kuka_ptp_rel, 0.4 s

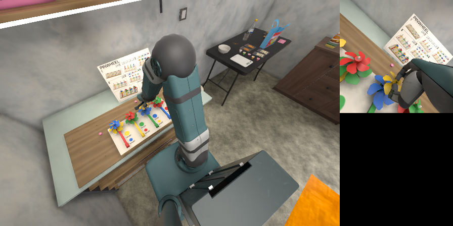R joints -5 19 133 -8 0, 518 59 104, 0 0 -100, 100 10 0, 3, tips 18 33 106, 18 59 108, 6 45 63. Torso joints 613. Base. Camera 1 138 752, 48 -27 -84, -49 -87 0

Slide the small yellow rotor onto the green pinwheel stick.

PTP_REL {A1 -0.05, A2 3.02, A3 0.00, A4 -3.03, A5 0.04}
GRIP(0.0)
SET_thumb({thumb_x -1.4, thumb_y 0.1, thumb_z 1.1})
SET_index({index_x 0.2, index_y -1.7, index_z -0.5})
